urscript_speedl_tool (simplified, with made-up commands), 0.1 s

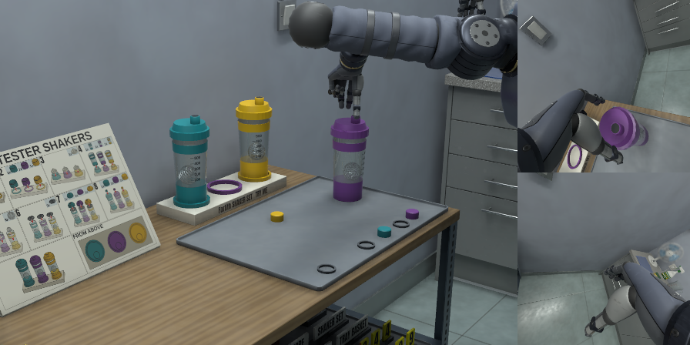R 568 289 2206, 0 100 0, -22 0 98, 96, tips 15 -12 123, 21 106 124, 4 106 125, -13 107 122, -28 104 102. L 231 496 2014, 0 100 0, 14 0 -99, 96, tips 16 13 123, 24 -101 126, 6 -106 125, -10 -40 66, -21 -39 60. Base. Camera 738, 0 31 95, 100 0 0

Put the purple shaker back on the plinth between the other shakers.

right: speedl(in_tool([0.000, 0.000, 0.000, 0.00, 0.00, 0.00]), a=5)
right: rq_move(0)
right: set_thumb([0.000, 0.000, 0.000])
right: set_index([0.000, 0.000, 0.000])
right: set_middle([0.000, 0.000, 0.000])
right: set_ring([0.000, 0.000, 0.000])
right: set_little([0.000, 0.000, 0.000])
left: speedl(in_tool([0.001, 0.000, 0.112, 0.04, 0.00, 0.00]), a=5)
left: rq_move(0)
left: set_thumb([0.000, 0.000, 0.000])
left: set_index([0.000, 0.000, 0.000])
left: set_middle([0.000, 0.000, 0.000])
left: set_ring([0.000, 0.000, 0.000])
left: set_little([0.000, 0.000, 0.000])
set_base([0.000, 0.000, 0.00])
